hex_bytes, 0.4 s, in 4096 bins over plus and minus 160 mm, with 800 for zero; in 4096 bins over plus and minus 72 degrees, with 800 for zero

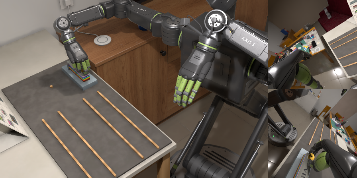R -287 1017 1326, 0 100 2, 58 1 -82, 16, tips 15 32 123, 23 62 125, 6 63 125, -10 40 64, -22 39 57. L 126 755 857, 0 100 0, 68 0 74, 96, tips 15 12 123, 21 -106 124, 4 -106 125, -13 -107 122, -28 -104 102. Base. Camera 1945, -4 65 76, 100 6 0

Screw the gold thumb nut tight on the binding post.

8008008007FE80282AFDD7FD7EA81C8008008008048018118017FE7D17FA8037E4800800800800800800000800800800800800800800800800800800800800800800800800800
